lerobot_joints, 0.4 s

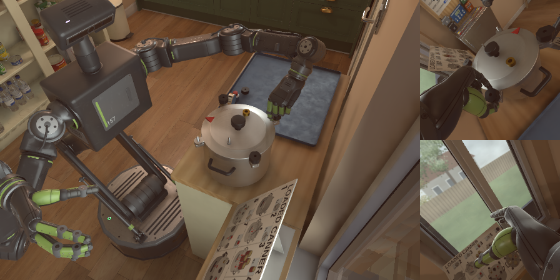R joints 48 56 13 120 60 -78 88, 476 -341 412, 69 68 -25, 72 -66 20, 96, tips 15 -12 123, 21 106 124, 4 106 125, -13 107 122, -28 104 102. L joints 102 39 -85 47 127 -102 -81, 549 275 192, 0 -1 -100, 15 99 -1, 19, tips 15 -24 124, 15 -69 125, 7 -45 63, -10 -43 56, -22 -42 51. Torso joints 298. Base. Camera 815 -396 898, -41 50 -77, 80 59 -4
{"right_j1.pos": 48.3, "right_j2.pos": 55.6, "right_j3.pos": 12.8, "right_j4.pos": 120.4, "right_j5.pos": 59.6, "right_j6.pos": -78.3, "right_j7.pos": 88.2, "right_grip.pos": 100, "right_thumb_x.pos": 15.0, "right_thumb_y.pos": -12.0, "right_thumb_z.pos": 123.1, "right_index_x.pos": 21.1, "right_index_y.pos": 105.7, "right_index_z.pos": 124.2, "right_middle_x.pos": 4.0, "right_middle_y.pos": 106.4, "right_middle_z.pos": 125.3, "right_ring_x.pos": -12.5, "right_ring_y.pos": 106.7, "right_ring_z.pos": 121.6, "right_little_x.pos": -28.2, "right_little_y.pos": 104.4, "right_little_z.pos": 102.2, "left_j1.pos": 102.0, "left_j2.pos": 38.6, "left_j3.pos": -85.5, "left_j4.pos": 47.2, "left_j5.pos": 127.1, "left_j6.pos": -101.8, "left_j7.pos": -80.7, "left_grip.pos": 19, "left_thumb_x.pos": 14.9, "left_thumb_y.pos": -23.6, "left_thumb_z.pos": 124.1, "left_index_x.pos": 15.1, "left_index_y.pos": -69.3, "left_index_z.pos": 125.1, "left_middle_x.pos": 6.7, "left_middle_y.pos": -44.8, "left_middle_z.pos": 62.5, "left_ring_x.pos": -10.2, "left_ring_y.pos": -42.8, "left_ring_z.pos": 56.3, "left_little_x.pos": -21.8, "left_little_y.pos": -41.6, "left_little_z.pos": 51.0, "t1.pos": 298.2, "forward.pos": 0.0, "left.pos": 0.0, "turn_left.pos": 0.0}

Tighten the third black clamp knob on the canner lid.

{"right_j1.pos": 48.3, "right_j2.pos": 55.6, "right_j3.pos": 12.7, "right_j4.pos": 120.4, "right_j5.pos": 59.5, "right_j6.pos": -78.3, "right_j7.pos": 88.2, "right_grip.pos": 100, "right_thumb_x.pos": 14.9, "right_thumb_y.pos": -12.0, "right_thumb_z.pos": 123.1, "right_index_x.pos": 21.1, "right_index_y.pos": 105.6, "right_index_z.pos": 124.3, "right_middle_x.pos": 3.9, "right_middle_y.pos": 106.3, "right_middle_z.pos": 125.3, "right_ring_x.pos": -12.6, "right_ring_y.pos": 106.7, "right_ring_z.pos": 121.6, "right_little_x.pos": -28.2, "right_little_y.pos": 104.3, "right_little_z.pos": 102.2, "left_j1.pos": 102.2, "left_j2.pos": 40.3, "left_j3.pos": -85.5, "left_j4.pos": 50.2, "left_j5.pos": 126.5, "left_j6.pos": -99.1, "left_j7.pos": -76.5, "left_grip.pos": 21, "left_thumb_x.pos": 14.7, "left_thumb_y.pos": -21.7, "left_thumb_z.pos": 124.3, "left_index_x.pos": 15.2, "left_index_y.pos": -71.7, "left_index_z.pos": 125.1, "left_middle_x.pos": 6.7, "left_middle_y.pos": -44.5, "left_middle_z.pos": 63.2, "left_ring_x.pos": -10.4, "left_ring_y.pos": -43.1, "left_ring_z.pos": 56.2, "left_little_x.pos": -21.4, "left_little_y.pos": -41.4, "left_little_z.pos": 51.4, "t1.pos": 298.2, "forward.pos": 0.0, "left.pos": 0.0, "turn_left.pos": 0.0}
